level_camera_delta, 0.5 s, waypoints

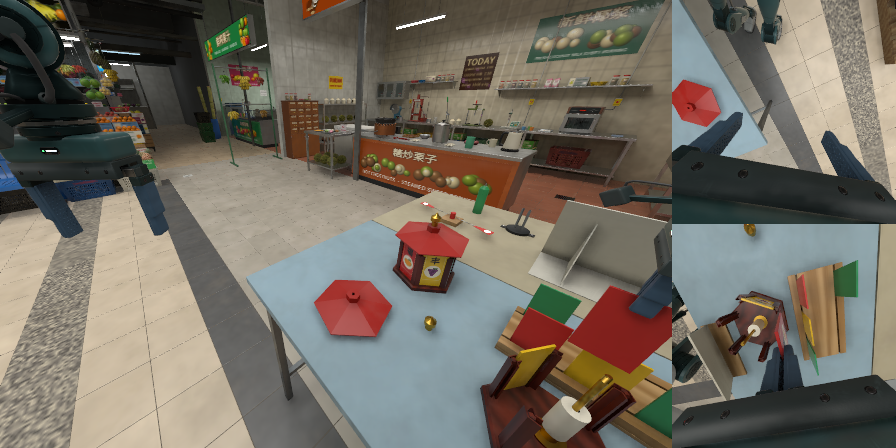R 432 250 219, 0 100 0, 76 0 65, 3. L -311 155 274, 0 100 -1, -100 0 -5, 110. Base. Camera 528, 0 48 88, 100 0 0

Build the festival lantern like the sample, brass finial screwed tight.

R497575493500501500497 L500500500 B500500500
